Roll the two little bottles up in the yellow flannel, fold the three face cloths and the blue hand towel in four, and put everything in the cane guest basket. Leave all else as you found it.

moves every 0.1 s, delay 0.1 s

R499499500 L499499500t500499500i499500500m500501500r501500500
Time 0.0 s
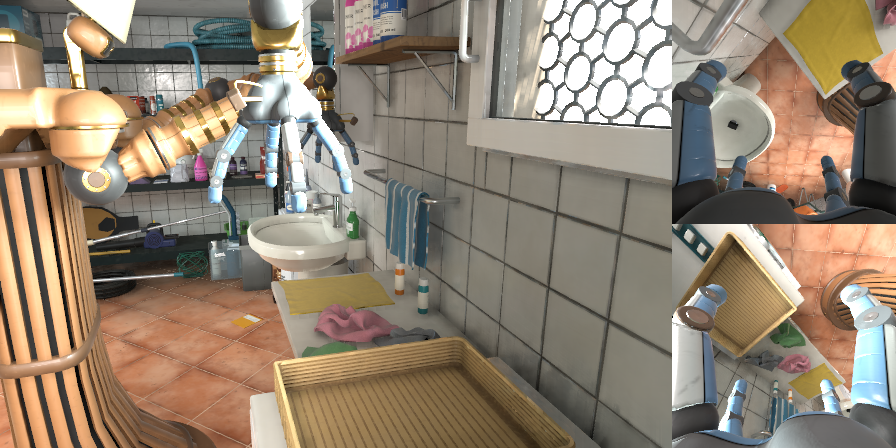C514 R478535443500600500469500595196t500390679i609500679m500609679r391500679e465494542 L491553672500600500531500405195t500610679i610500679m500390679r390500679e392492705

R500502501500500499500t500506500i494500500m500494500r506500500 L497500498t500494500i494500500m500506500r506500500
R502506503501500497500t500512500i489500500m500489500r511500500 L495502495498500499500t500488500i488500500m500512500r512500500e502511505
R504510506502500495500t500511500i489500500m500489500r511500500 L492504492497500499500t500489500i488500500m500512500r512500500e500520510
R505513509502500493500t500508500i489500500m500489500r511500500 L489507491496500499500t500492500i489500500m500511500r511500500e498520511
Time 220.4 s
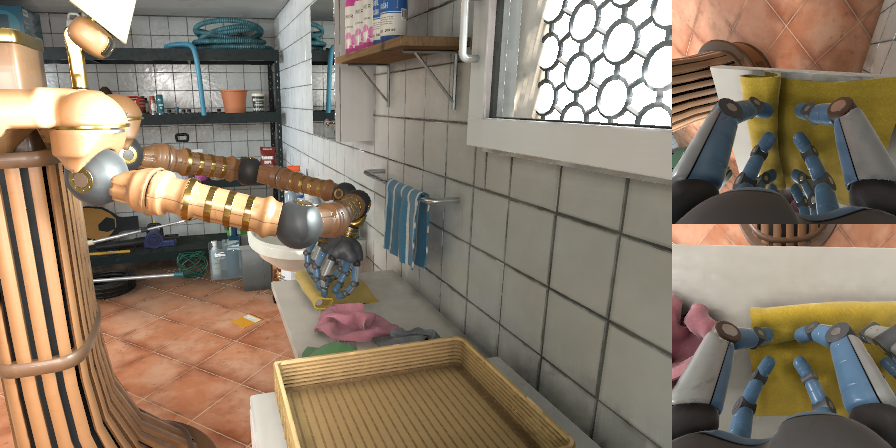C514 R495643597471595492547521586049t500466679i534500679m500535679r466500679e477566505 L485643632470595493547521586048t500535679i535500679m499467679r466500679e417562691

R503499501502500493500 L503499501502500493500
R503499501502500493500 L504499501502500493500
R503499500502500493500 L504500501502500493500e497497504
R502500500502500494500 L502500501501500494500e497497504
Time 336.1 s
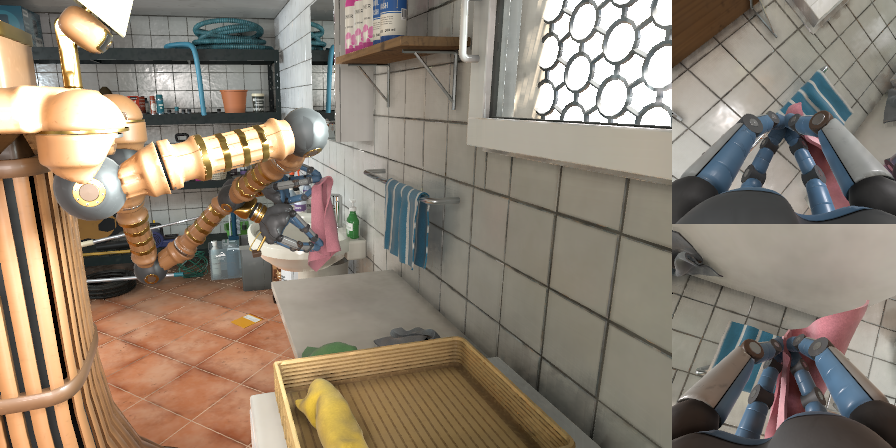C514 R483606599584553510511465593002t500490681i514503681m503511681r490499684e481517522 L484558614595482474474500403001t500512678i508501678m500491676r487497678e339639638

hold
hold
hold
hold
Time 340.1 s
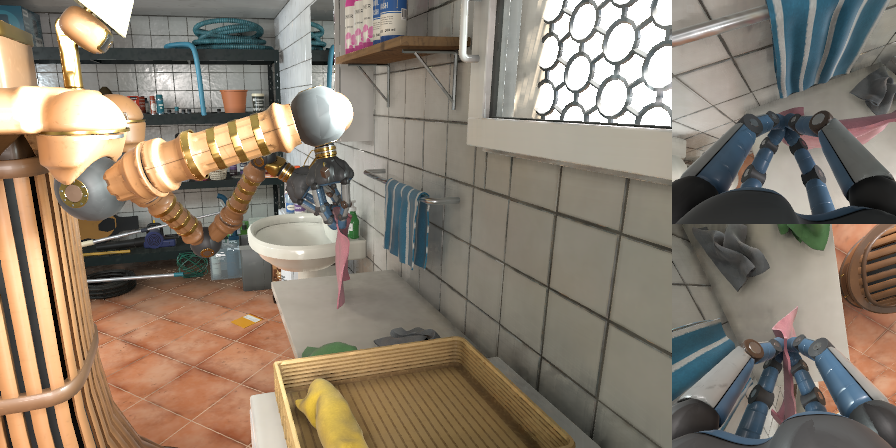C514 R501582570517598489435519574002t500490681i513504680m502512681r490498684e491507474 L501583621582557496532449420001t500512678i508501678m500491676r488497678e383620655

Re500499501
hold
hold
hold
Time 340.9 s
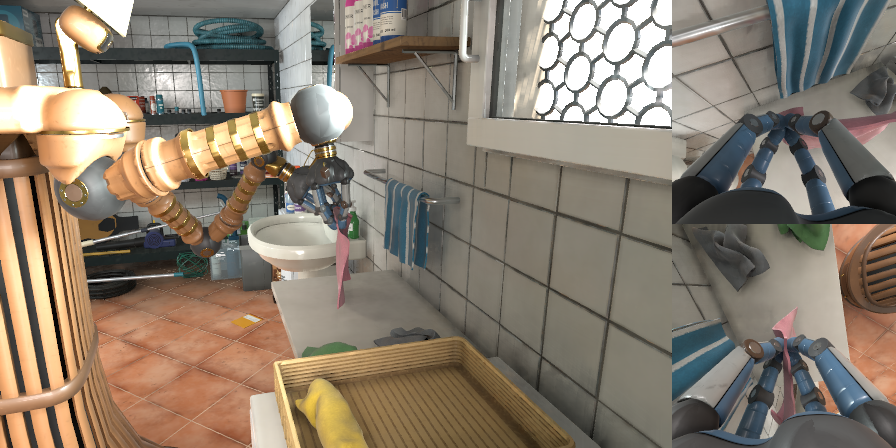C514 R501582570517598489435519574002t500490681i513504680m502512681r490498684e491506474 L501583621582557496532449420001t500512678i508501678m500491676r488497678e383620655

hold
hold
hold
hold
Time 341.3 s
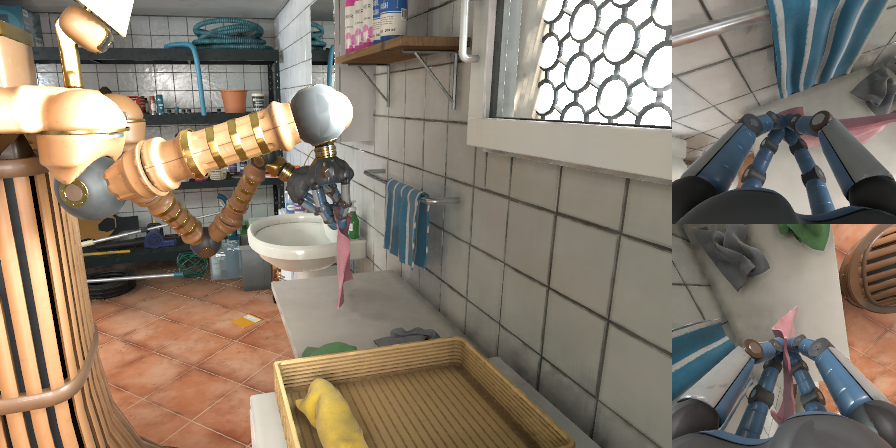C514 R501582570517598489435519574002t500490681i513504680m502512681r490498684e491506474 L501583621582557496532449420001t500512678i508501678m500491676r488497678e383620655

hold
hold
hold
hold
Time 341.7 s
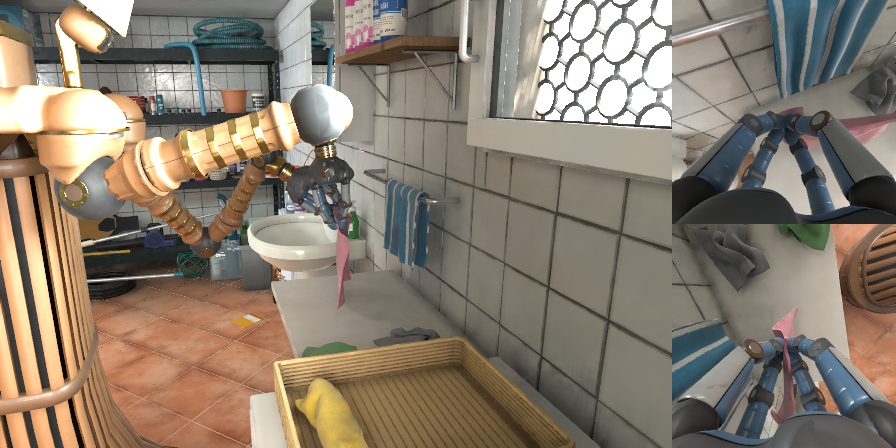C514 R501582570517598489435519574002t500490681i513504680m502512681r490498684e491506474 L501583621582557496532449420001t500512678i508501678m500491676r488497678e383620655

hold
hold
hold
hold
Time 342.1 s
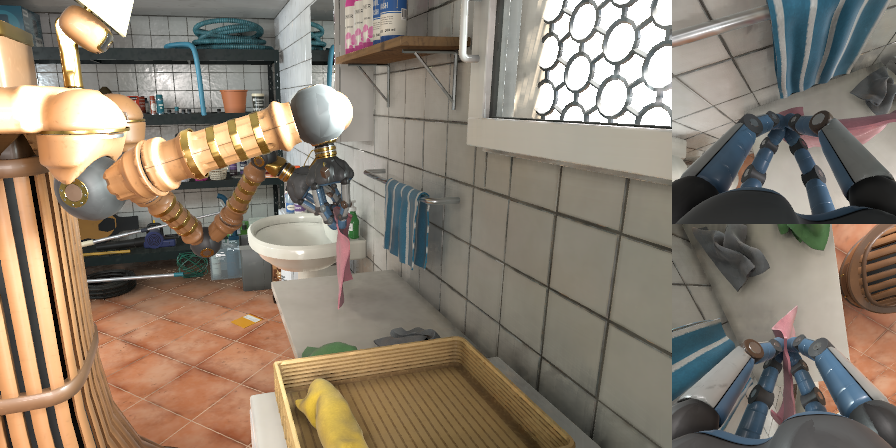C514 R501582570517598489435519574002t500490681i513504680m502512681r490498684e491506474 L501583621582557496532449420001t500512678i508501678m500491676r488497678e383620655

hold
hold
hold
hold
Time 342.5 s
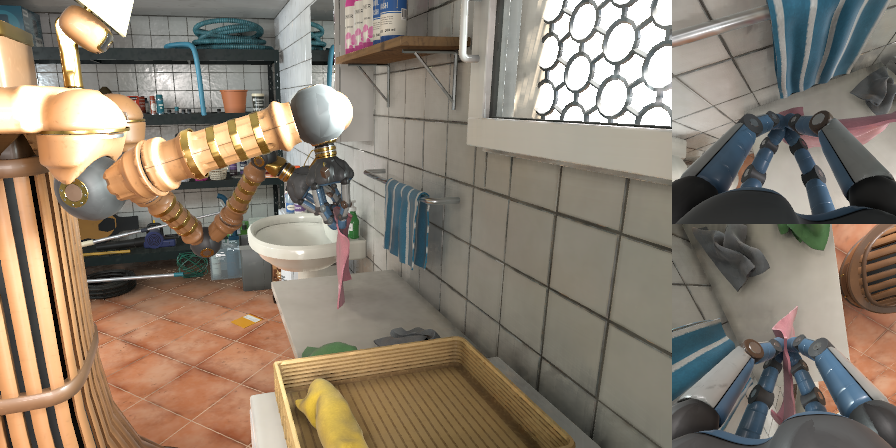C514 R501582570517598489435519574002t500490681i513504680m502512681r490498684e491506474 L501583621582557496532449420001t500512678i508501678m500491676r488497678e383620655

hold
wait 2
R493499499 L492499499500500502500
R485499500 L485499499500500505500
R477499500 L478498500500500508500e503489512
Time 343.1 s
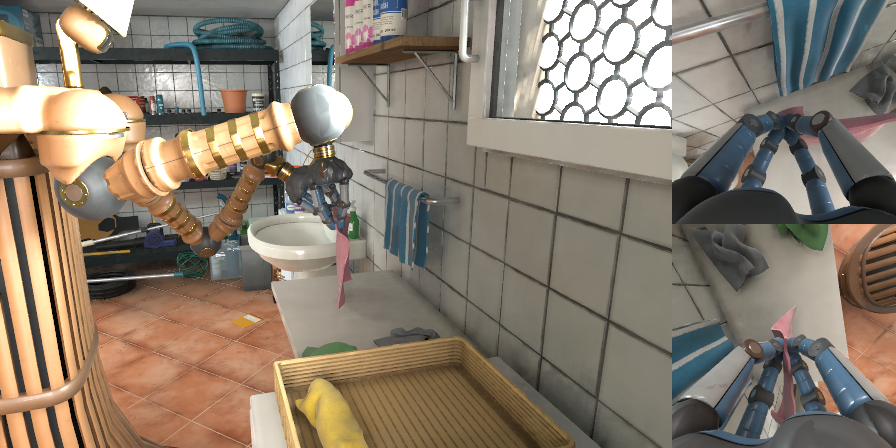C514 R499582570517598489435519574002t500490681i513504680m502512681r490498684e491506474 L499583621581559496533449421001t500512678i508501678m500491676r488497678e383620655

R471500500 L473498500501500510500e504485515
R467501500 L469498501501500511500e505484515
R465502501e499497508 L467498501500500512500e506484514
R463503501e499497510 L465501501500500513500e504487512
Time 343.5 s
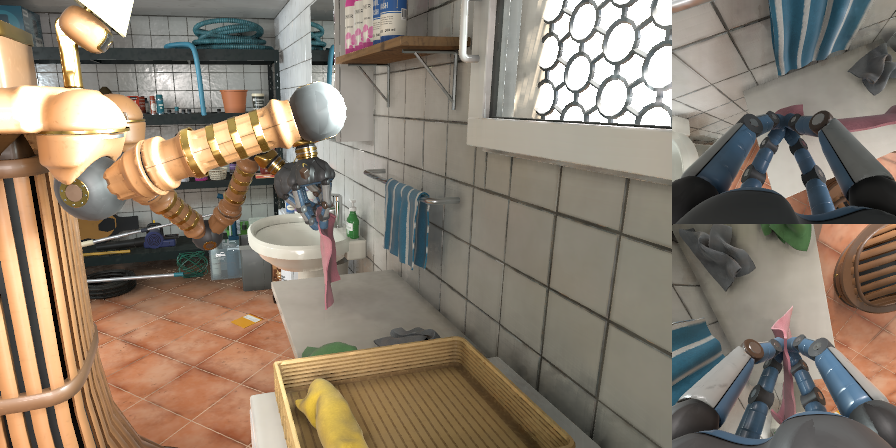C514 R484583571517598489436520574002t500490681i513504680m502512681r490498684e490504476 L485583622570571497541456420001t500512678i508501678m500491676r488497678e383614662

R462505501e500500511 L465503501501500512500e497486515
R464508500e500503511 L467506501501500511500e493489513
R469511500e501505511 L471509500501500510500e493493510
R482513499 L482512499500500507500e493500504
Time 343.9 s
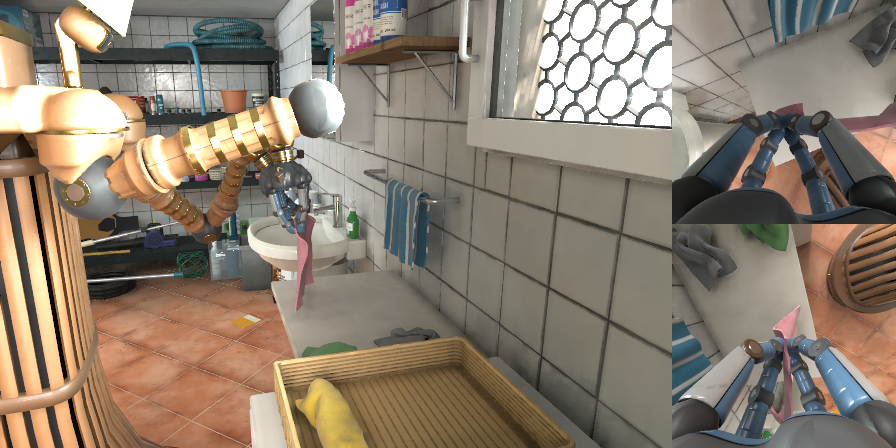C514 R471586572517598489436520574002t500490681i513504680m502512681r490498684e489503480 L472585622560580497547463420001t500512678i508501678m500491676r488497678e382610666

R495514499 L494514499500500504500
R503515498 L502515499500501501500
R507515498 L506515498500501499500
R510513498 L509513498500500497500
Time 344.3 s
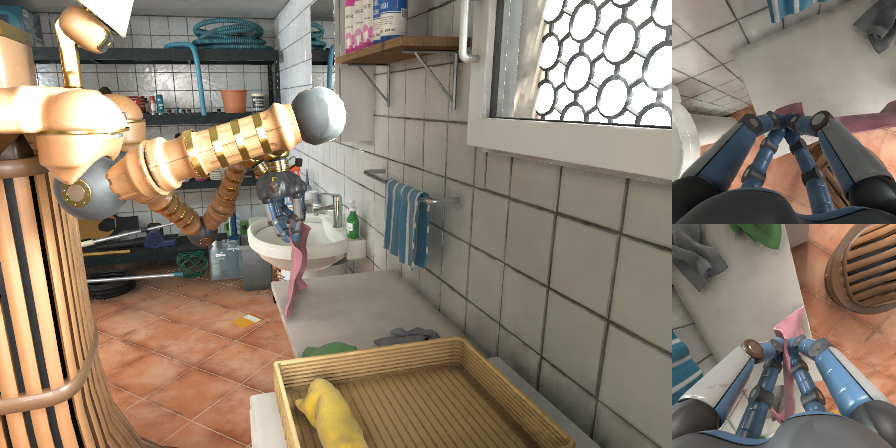C514 R469592572517598489436520574002t500490681i513504680m502512681r490498684e490507482 L470592623557582497548464420001t500512678i508501678m500491676r488498678e378613665

R513510498 L513511498500500495500
R518508498e502506494 L516510498500500494500e490514489
R521509498e502505494 L518510498500500494500e492512489
R521510497500500499500 L520510497500500494500e493514489
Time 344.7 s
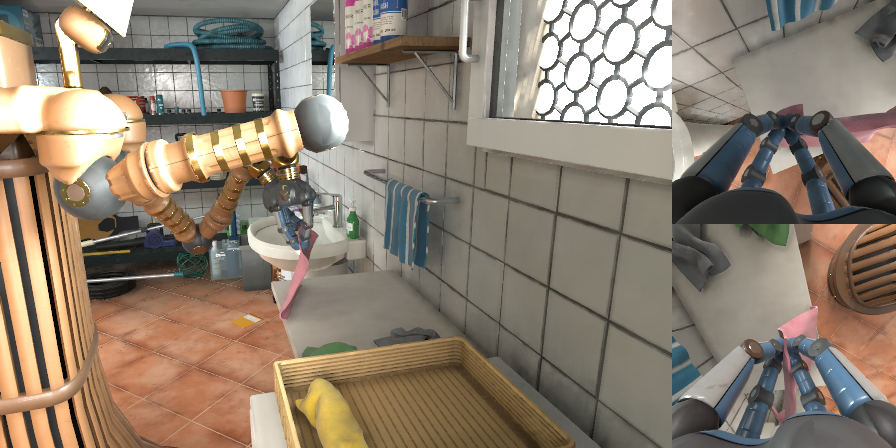C514 R477598571516598489435519574002t500490681i513503680m502512681r490498684e492511480 L478598622563578497545460420001t500512678i509501678m500491676r488498678e373620659

R521511497501500498500 L520512497500500494500e493514487
R521512498501500497500 L520513498500499494500e492515485
R521513498 L520513498500499494500e493514485
R520514498500499498500 L520514497500500494500e494514485
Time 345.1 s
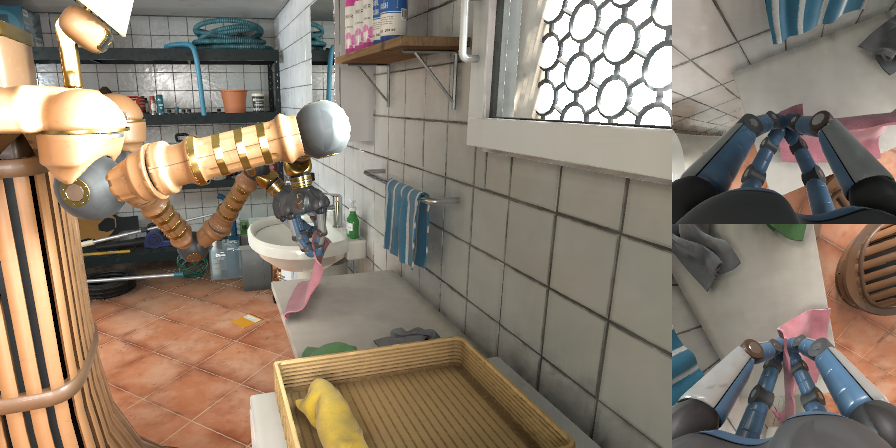C514 R487604571519598489436521574002t500490681i513503680m502512681r490498684e493514478 L487604622569572497542457420001t500512678i509501678m500491676r488498678e371626654

R520514497500499497500 L520514498500500494500e494513486
R520514498 L520515497500500495500e495512486
R520515498500500498500 L519515498500500496500e497510487
R519515497500500498500 L519516497500500496500e497509488
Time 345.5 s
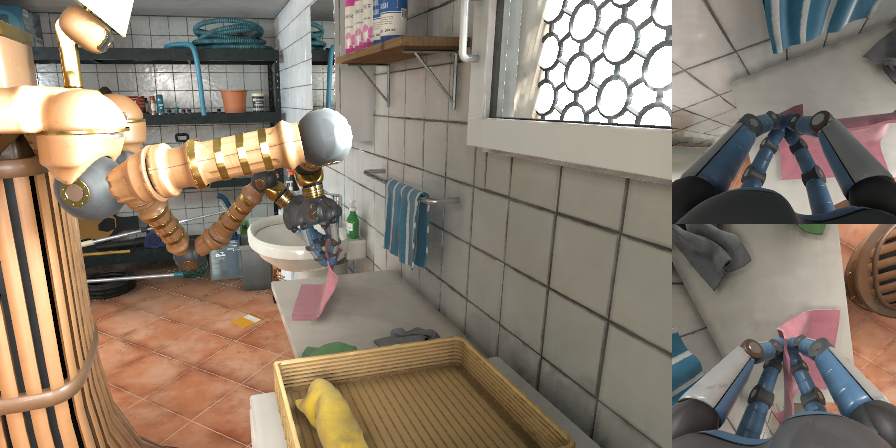C514 R496611570521597488436523573002t500490681i513503680m502512681r490498684e493518478 L497611621573568496539454420001t500512678i509501678m500491676r488498678e369630648

R518515498501500497500 L518516498500500496500e497508488
R517514498 L517515498500500496500e498508489
R516513498500500497500 L516513498500500496500e499507491
R514512498 L514511498500500497500e500505492
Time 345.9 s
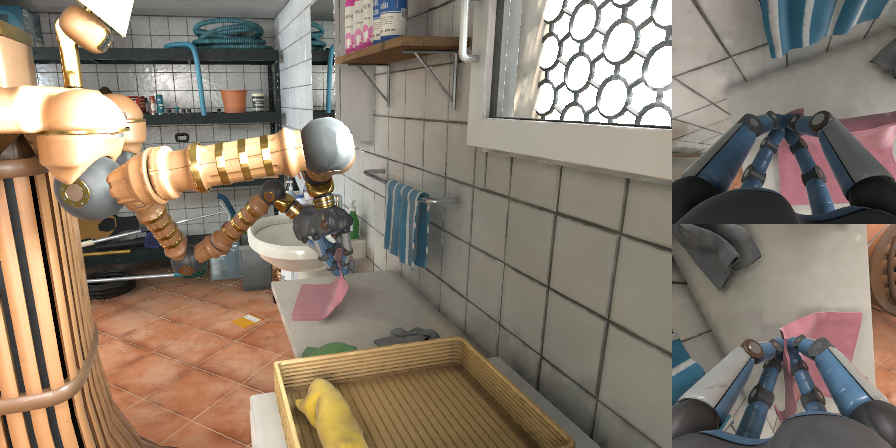C514 R505617570524596489437525574002t500490681i513503680m502512681r490498684e494522478 L505618621577564496536452420001t500512678i509501678m500491676r488498678e368633644

R511509499500500498500 L510509498500500498500e500503494
R506506499501500498500 L507506498500500498500e499503496
R504503499 L504504499e500502497
R502501498500500499500 L501501499e500501499
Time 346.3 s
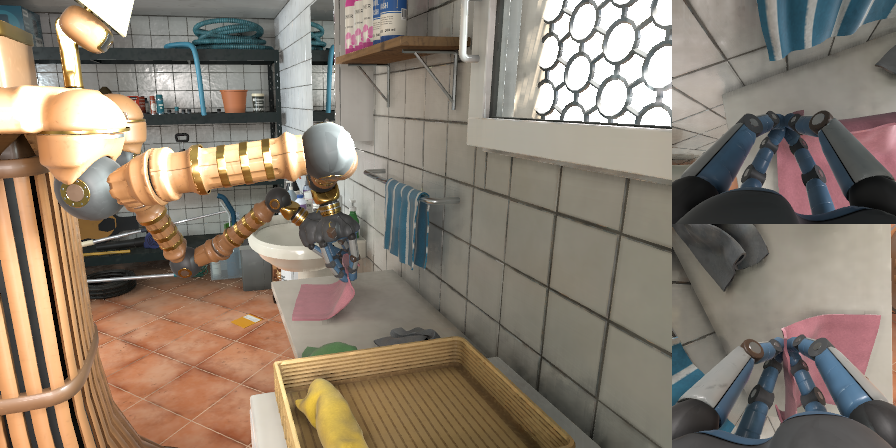C514 R509621570527596489437526574002t500490681i513503680m502512681r490498684e494523478 L509621621578562496535451420001t500512678i509501678m500491676r488498678e368634641

L500499499500500499500e501500500
Le501500501
hold
hold
hold
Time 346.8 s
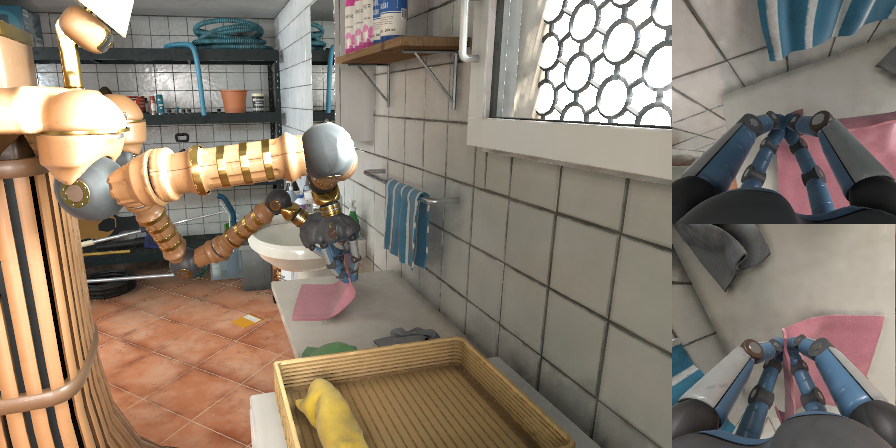C514 R509621570527596489438526574002t500490681i513503680m502512681r490498684e494523478 L509621621579562496535450420001t500512678i509501678m500491676r488498678e368635641

R495499500500500498500 L495499499
R490499500500500497500 L491499499500500499500
R485500500500500495500 L486500500500500498500
R481500500500500493500 L482500501500500498500e482510485
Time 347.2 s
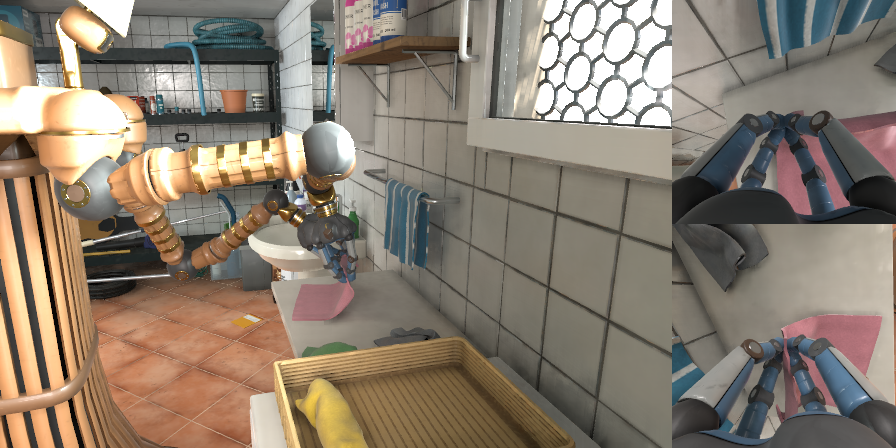C514 R505621570531594489439529574002t500490681i513503680m502512681r490498684e494523479 L506621621580560496534450420001t500512678i509501678m500491676r488498678e364637638

R478500500500500492500 L479501501500500497500e480511482
R477501500499500492500 L478502500500500497500e479513477
R477503500499500492500 L478503500500500498500e480514473
R478504500499500493500 L479504501500499499500e482513469
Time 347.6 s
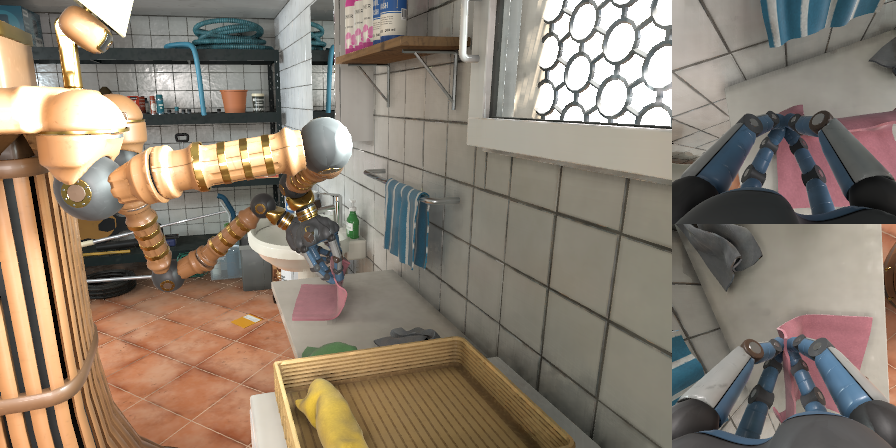C514 R497621570541590488442536573002t500490681i513503680m502512681r490498684e493521483 L498622621582557496532448420001t500512678i509501678m500491676r488498678e357642630

R482506500499500494500 L482506500500499499500e488512465
R486506500500500495500 L487506499e493510466
R488505499500500496500 L489506499500500500500e492506478
R488505499500500497500 L488505500500500499500e487502493
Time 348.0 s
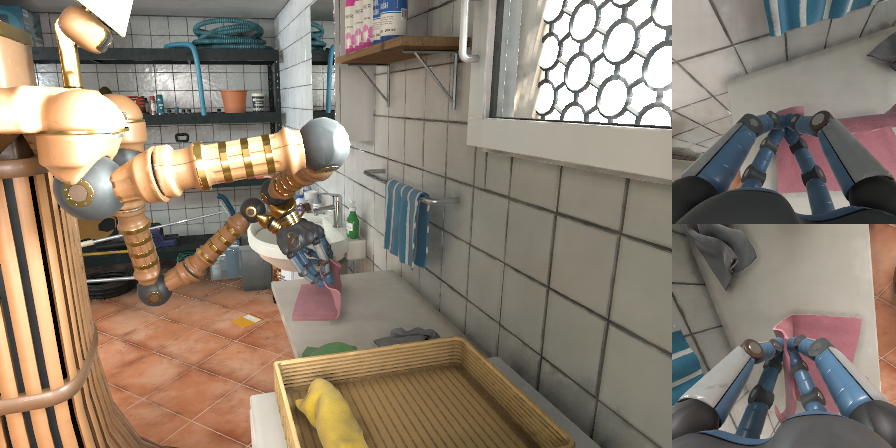C514 R490624571550586488446542573002t500490681i513503680m502512681r490498684e492522491 L491624621584555496531447421001t500512678i509501678m500491676r488498678e349648611

R486507500500500496500 L487507501e479499508
R486508501499500495500 L486508500500500499500e474494521
R485510500499500495500 L485510500e469490529
R483511500500500494500 L483512500500501499500e466485537
